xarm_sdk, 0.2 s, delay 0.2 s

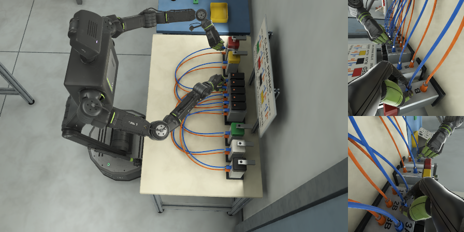R 653 80 105, 72 1 -70, 1 100 2, 1, tips 14 37 124, 16 60 125, 7 45 63, -10 44 55, -22 41 51. L 653 346 105, 73 -2 -68, 3 100 1, 1, tips 16 -34 124, 16 -56 126, 7 -45 63, -10 -43 56, -22 -42 51. Base. Camera 441 -787 1607, -3 42 -91, 100 4 -1
right.set_servo_cartesian([652.5, 80.5, 105.0, 178.5, 45.8, 178.4])
right.set_gripper_position(8)
right.move_thumb(14.4, 36.6, 124.4)
right.move_index(15.6, 59.9, 125.0)
right.move_middle(6.7, 45.0, 62.6)
right.move_ring(-9.8, 43.5, 55.4)
right.move_little(-21.6, 41.4, 50.8)
left.set_servo_cartesian([653.4, 345.5, 105.4, 179.2, 47.3, 177.5])
left.set_gripper_position(11)
left.move_thumb(15.5, -34.2, 124.0)
left.move_index(16.1, -56.4, 125.7)
left.move_middle(6.7, -44.7, 62.8)
left.move_ring(-10.4, -43.4, 55.8)
left.move_little(-22.1, -42.0, 50.6)
base.move(0.0, 0.0, 0.0)

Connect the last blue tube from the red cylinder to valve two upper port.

right.set_servo_cartesian([667.8, 75.2, 104.7, 178.6, 46.0, 178.4])
right.set_gripper_position(4)
right.move_thumb(17.0, 62.8, 112.8)
right.move_index(20.6, 34.2, 113.5)
right.move_middle(6.6, 44.5, 62.9)
right.move_ring(-9.9, 43.8, 55.0)
right.move_little(-20.8, 40.7, 51.5)
left.set_servo_cartesian([667.3, 346.4, 105.8, 179.1, 47.3, 177.6])
left.set_gripper_position(0)
left.move_thumb(19.3, -66.1, 109.1)
left.move_index(22.1, -24.4, 108.7)
left.move_middle(6.7, -44.8, 63.2)
left.move_ring(-10.2, -42.9, 55.8)
left.move_little(-21.5, -42.1, 51.1)
base.move(-0.2, 0.0, 0.0)
